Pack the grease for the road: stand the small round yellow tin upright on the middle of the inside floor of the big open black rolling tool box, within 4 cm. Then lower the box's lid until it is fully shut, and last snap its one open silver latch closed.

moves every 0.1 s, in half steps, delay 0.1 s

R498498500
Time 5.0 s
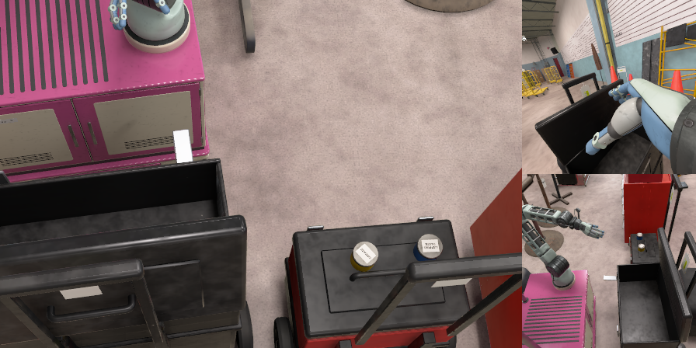C566 R453813470537550422418477447081t513490603i518589604m503590605r489590602l476588586e475806624

R501502496
R504506491502496499500
R511512480503492497500
R520520466505488495500
R532534450508484492500
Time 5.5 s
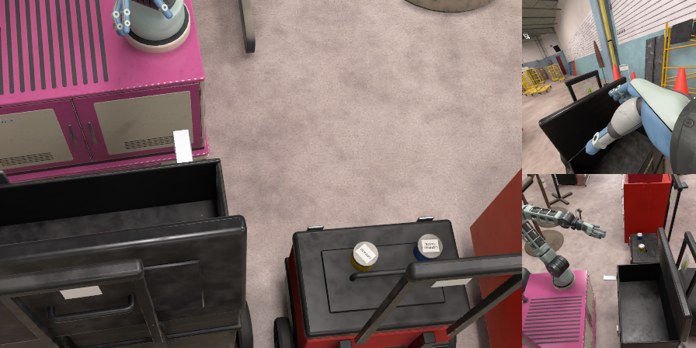C566 R456815467540551424420479443081t513490603i518589604m503590605r489590602l476588586e472804622

R546546437509480490500
R558552430509478490500
R567556427511476490500
R572560431511476490500
R575562434508480492500
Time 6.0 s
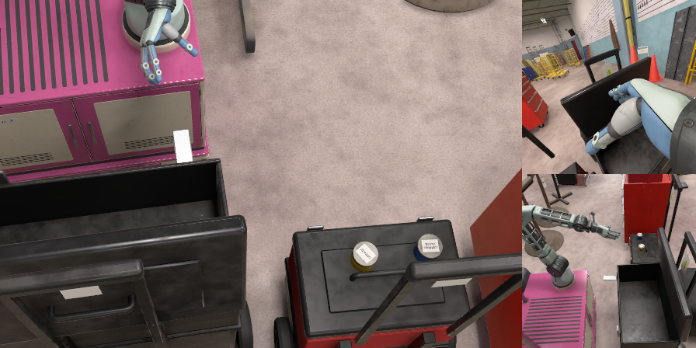C566 R472829450559553439432492427081t513490603i518589604m503590605r489590602l476588586e455791603

R578560439506482491500
R579558443506482491500
R581560445506484493500
R584562450504488493500
R585562454504490493500
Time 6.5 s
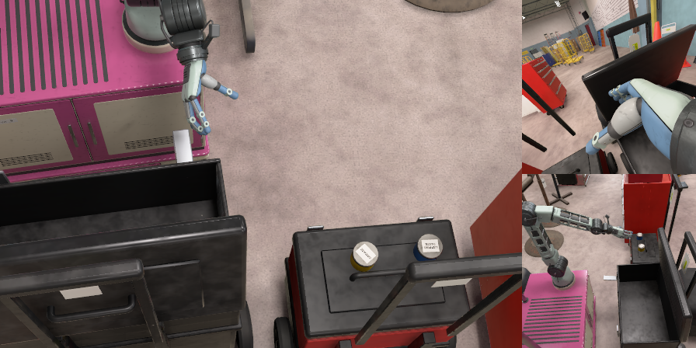C566 R495846434572552453445501417081t513490603i518589604m503590605r489590602l476588586e446782573

R586564457504490493500
R586566459503492495500
R587566461501494496500
R586566465501498496500
R586568467
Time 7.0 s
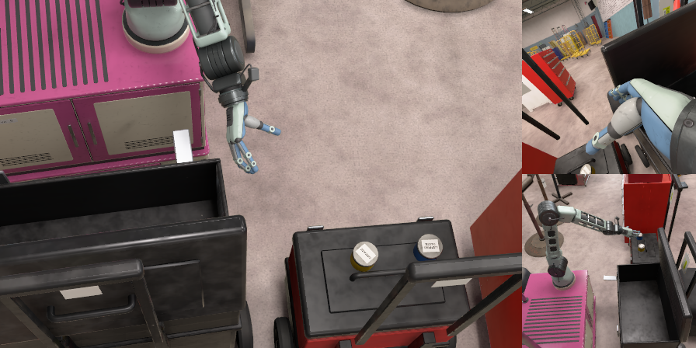C566 R519864422578549460451506413081t513490603i518589604m503590605r489590602l476588586e450783542

R586570469502500499500
R585572471502502500500e546538402
R582572474501506502500
R581576478501508502500
R581578480501510504500
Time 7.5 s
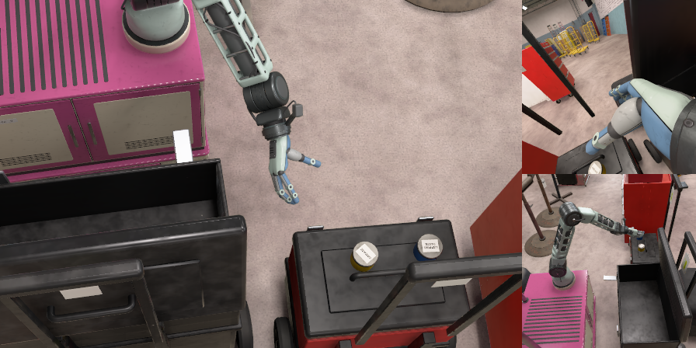C566 R543885414576550459449508415081t513490603i518589604m503590605r489590602l476588586e462793515

R580580482502512507500
R578582484504514509500
R575586487505516512500e587568447
R570588490507520514500e585574452
R569592494508522516500e590580460
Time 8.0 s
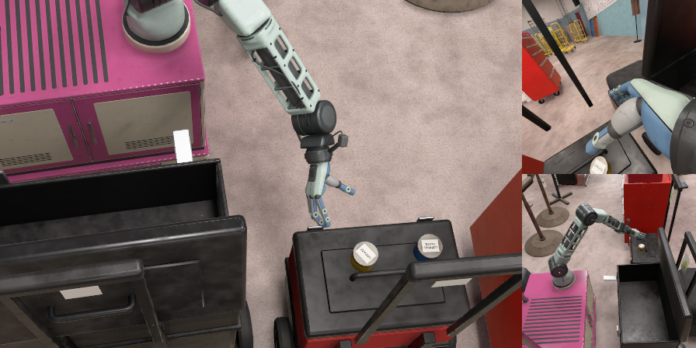C566 R564909409566558452437506422081t513490603i518589604m503590605r489590602l476588586e485809498

R566594499512522519500e588586466
R563596505517526523500e586594467
R557596510523528526500e580602468
R552594514526526527500
R545584519529524523500
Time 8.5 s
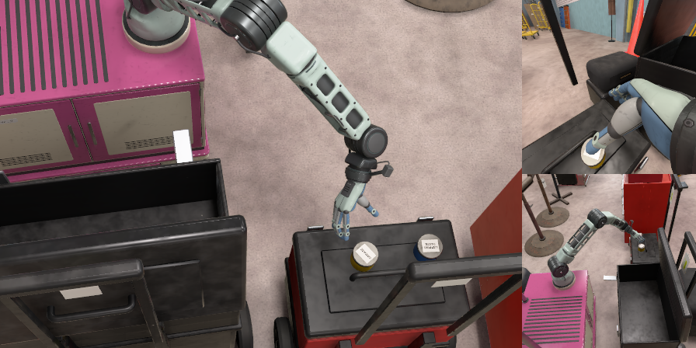C566 R581937409539577450420502440081t513490603i518589604m503590605r489590602l476588586e508833488

R534564520526518519500
R524542518521512513500
R514524511514508510500
R507510506507504504500
hold
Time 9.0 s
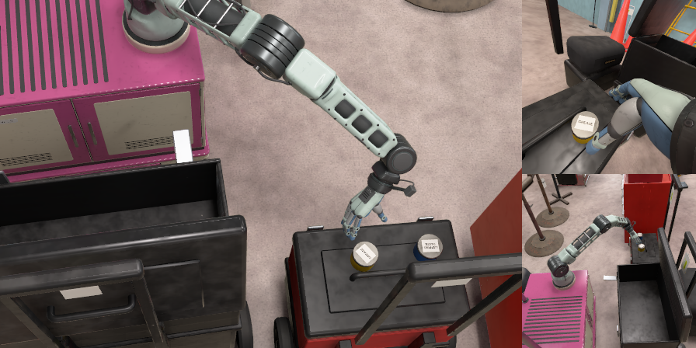C566 R588951414520591463412500452081t513490603i518589604m503590605r489590602l476588586e520854483

hold
R498496501
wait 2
R498492501
hold
R498494500
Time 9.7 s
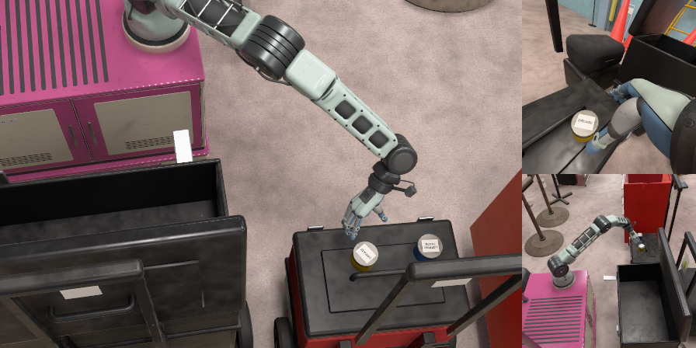C566 R588951414521591463412500452081t513490603i518589604m503590605r489590602l476588586e520854483

hold
hold
R500510492
R503528480
R505546470
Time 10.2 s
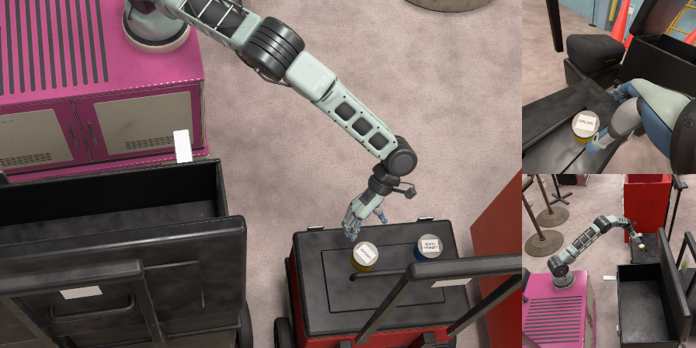C566 R588953412521591463412500452081t513490603i518589604m503590605r489590602l476588586e520855483

R508556465
R508562465
R506562473
R504560482
R502554490
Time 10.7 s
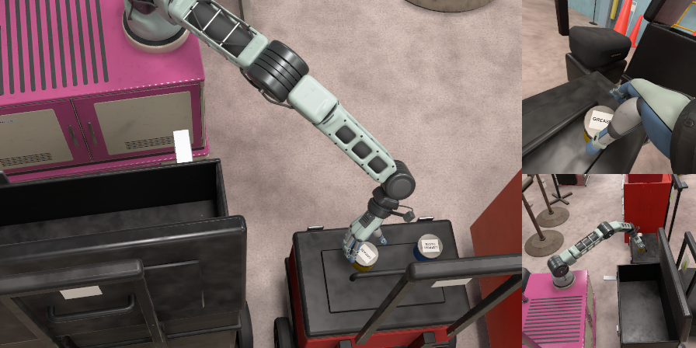C566 R590968404520591463412500452081t513490603i518589604m503590605r489590602l476588586e524873479

R499544496
R498532500
R498514501
hold
hold
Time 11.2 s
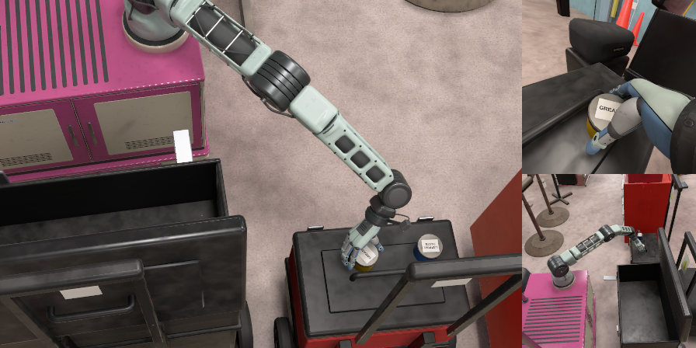C566 R591979403521591463412500452081t513489603i518589604m503590605r489590602l476588586e526882479

hold
Rt500504501i500496501m500496500r500496500l500497502
Rt500505501i500495501m500495500r500495500
Rt500504501i500494501m500495500r500495500l500497502
Ri500495500m500495500r500495500l500496502
Ri500495500m500495500r500495500
Ri500496500m500495500r500495500l500497502
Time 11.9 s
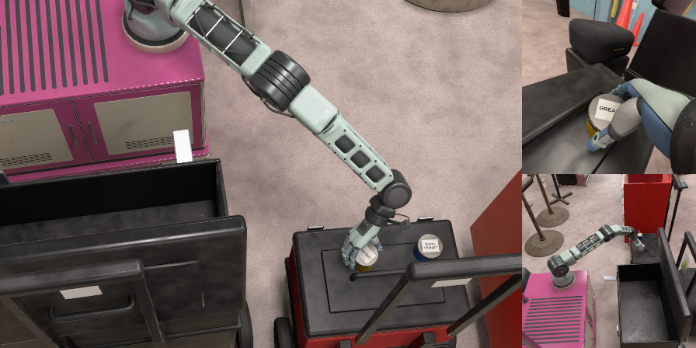C566 R591979403521591463412500452077t513494604i518582606m503584605r490584602l476584588e526882479

Ri500495500m500495500r500495500
Ri500495500m500495500r500495500l501497501
Ri500496500m500495500r500495500l501495502
Ri500495500m500495500r500495500l500494502
R500498502t500502501i500499500m499500500r500495500l500496501
